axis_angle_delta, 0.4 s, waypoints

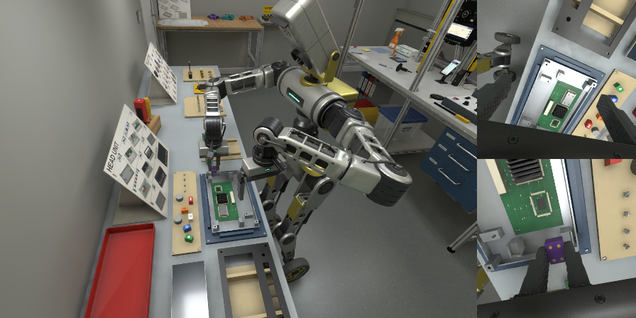R 434 -2 951, 0 0 -100, 98 -19 0, 21. L 380 290 1093, 0 0 -100, 100 0 0, 110. Base. Camera 653 736 1645, -31 -70 -64, -93 37 5

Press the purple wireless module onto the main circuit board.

right position: -0.2 5.1 -3.6; rotation: 0.75 -0.62 0.25 0.3; gripper: 0.0
left position: 0.0 0.0 0.0; rotation: -0.87 0.40 0.30 0.7
base: 0.0 0.0 0.0
